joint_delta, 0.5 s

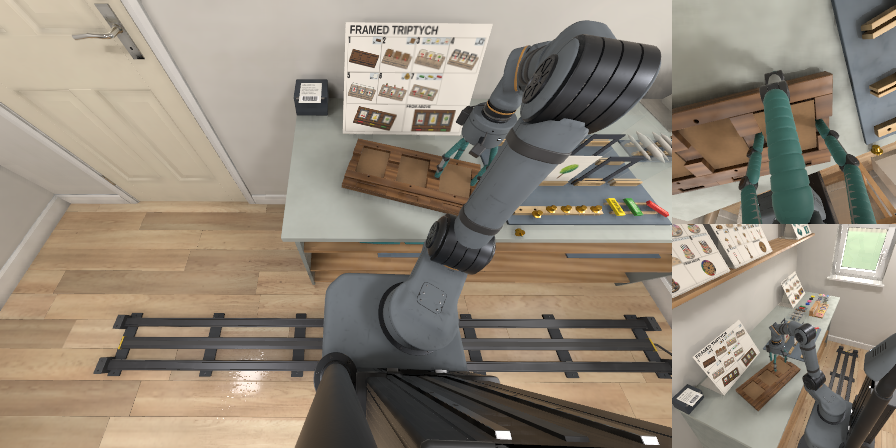R joints 31 -11 12 108 -20 71 -54, 486 -190 21, -1 0 -100, 25 -97 0, 105. Torso joints 550. Base. Camera 4 170 565, 47 1 -89, 3 -100 0

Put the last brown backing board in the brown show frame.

R499500500504502495502515 B500500500
